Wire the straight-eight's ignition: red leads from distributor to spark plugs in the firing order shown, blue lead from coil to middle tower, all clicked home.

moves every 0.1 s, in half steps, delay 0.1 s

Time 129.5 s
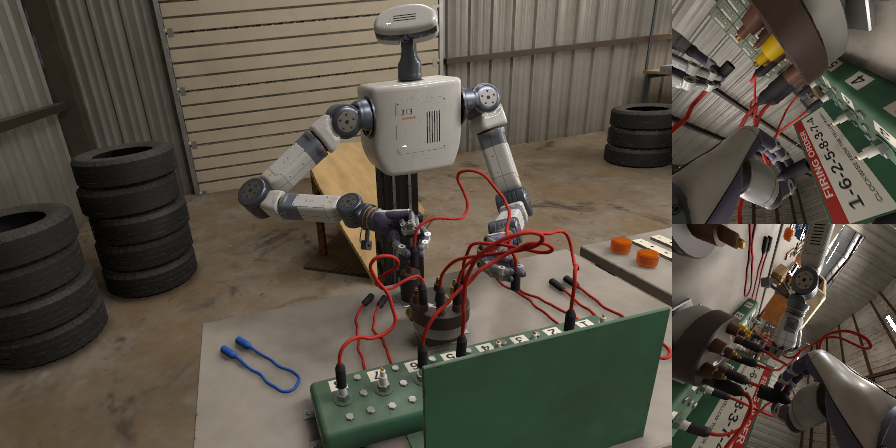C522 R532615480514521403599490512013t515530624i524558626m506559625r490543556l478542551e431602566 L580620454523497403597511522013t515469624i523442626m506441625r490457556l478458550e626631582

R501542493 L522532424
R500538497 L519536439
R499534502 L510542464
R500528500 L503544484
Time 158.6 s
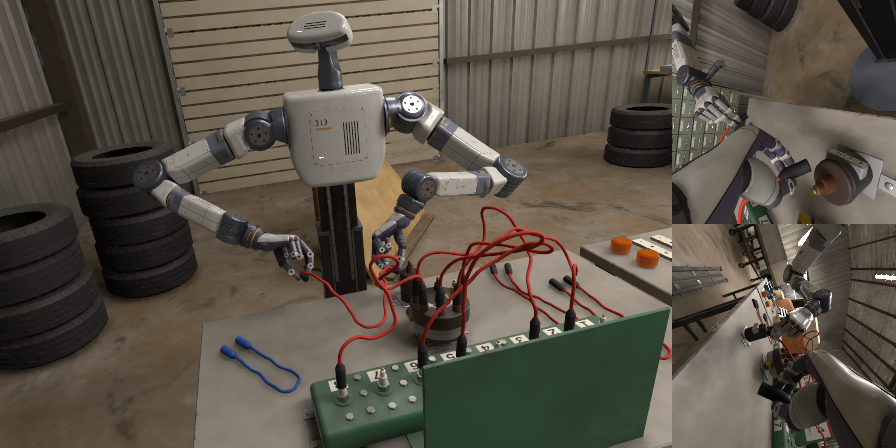C522 R462635505543571444590464524013t515532624i523560625m506561625r490543556l478541551e358585571 L523638512505585447596481478013t515469624i524441626m506440625r489457556l478458551e614601570

R479482436455492500500 L527468476464482511500
R487482433456492499500 L524468476462482509500i497511496
R506478423457492500500e539568486 L524466476462484509500
R529476413459490501500e547566456 L524464473464482508500
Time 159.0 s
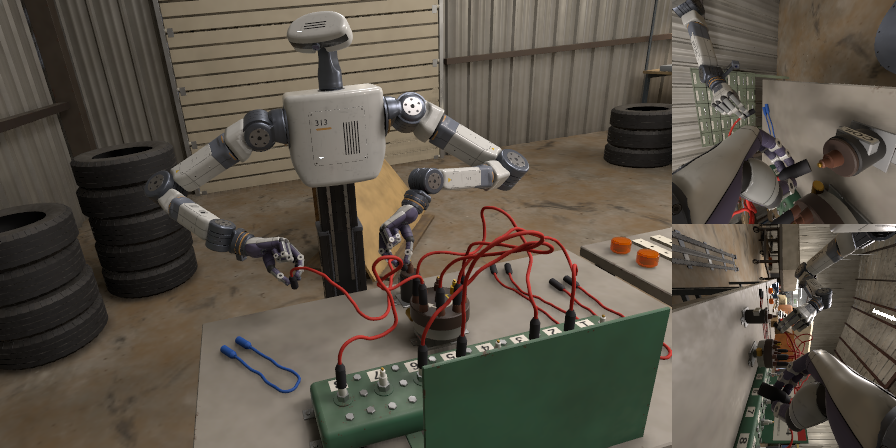C522 R458631494546555430589472537013t515532624i523560625m506561625r490543556l478541551e361594575 L528632508506572431598484492013t515469624i524441626m506440625r489457556l478458551e618600578

R558474410465492501500e555562429 L525458471464482508500
R580476413473494500500e561556415 L524450470465482509500
R593476419479496500500t503520493i498488496m499491496 L521432468468486509500
R596474422482496500500t503522492i498487495m499489495 L516424464469486508500
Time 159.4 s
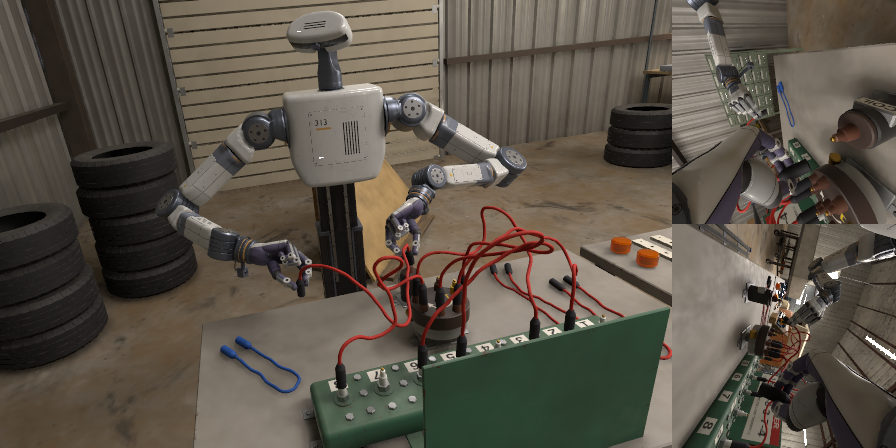C522 R467626477550538422587483547013t515532624i523560625m506561625r490543556l478541551e371606564 L532623502511555417599490506013t515469624i523441626m506440625r489457556l478458551e619601586

R596476422482496500500t503525491i498486495m499488495 L512462462468486509500
R594476420482496500500 L509518463468484509500t505480493i499512495m500509496
R593476422482496500500m500489495e587522417 L509554463469484508500t505478492i498513495m500510495
R588476428484496500500 L509554463471486506500t505475491i498514494m499511495
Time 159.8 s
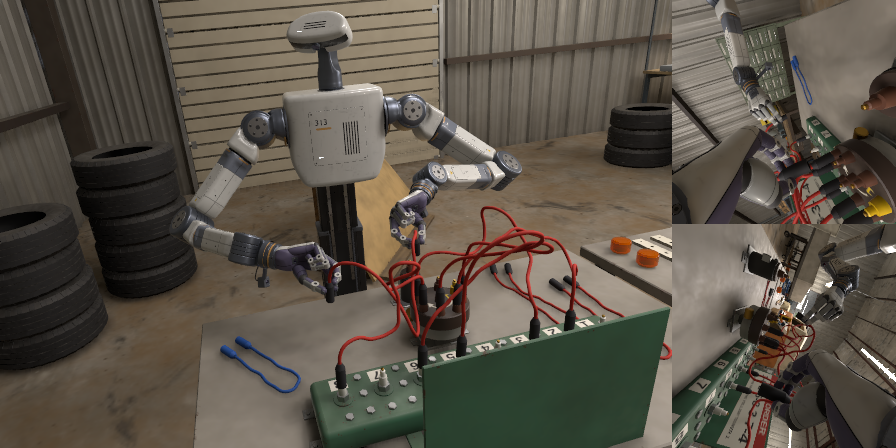C522 R485621461552528419585489551013t515532624i524559625m506560625r490543556l478541551e386614546 L535616494516538409599499517013t515469624i523441625m506441625r489457556l478458551e615606590

R569482443487498499500 L509542465478490504500t504478492i498512495m499509496
R547490462492498501500 L507530474485492502500t504483494i498510496m499506497
R523494480494500500500 L503516484
Rt503518494i498490496m499492496 L500506494496498502500
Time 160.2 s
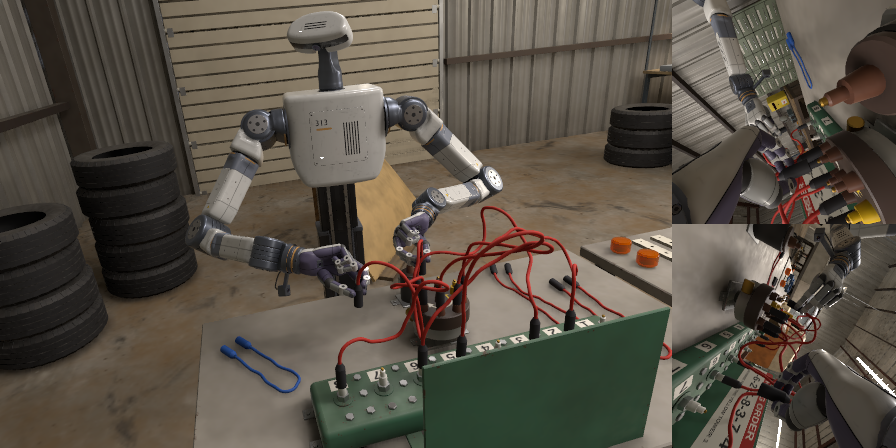C522 R499617449554521418584494554013t515532624i524559625m506560625r490543556l478541551e399616534 L536623487522525406597505524012t515469624i524442625m506441624r489457556l478458551e605618598

hold
L502500501
Rt502518494m500493497
hold
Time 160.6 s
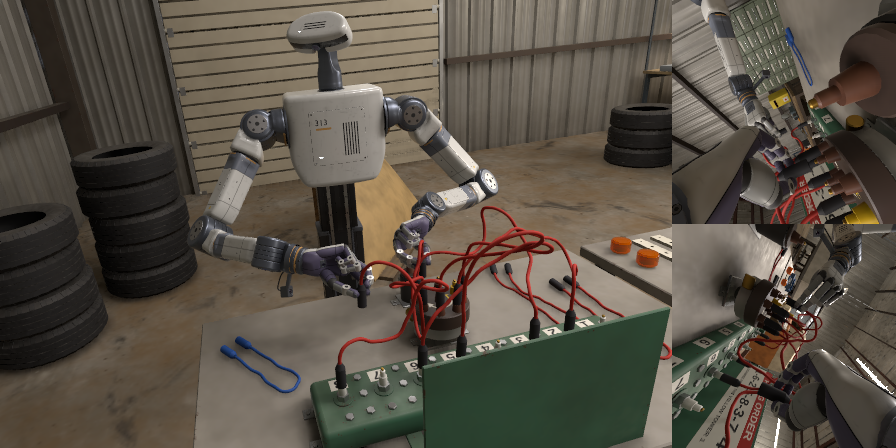C522 R499617448554520418584495554013t515532624i524560625m506560625r490543556l478541551e400616533 L536624487522524405597506524013t515469624i523442625m506441624r489457556l478458551e603619599

R502502494500502500500
R506506484500506500500 L500502500
R513510464498514499500 L500506500
R520518441498524499500 L501508498500500503500
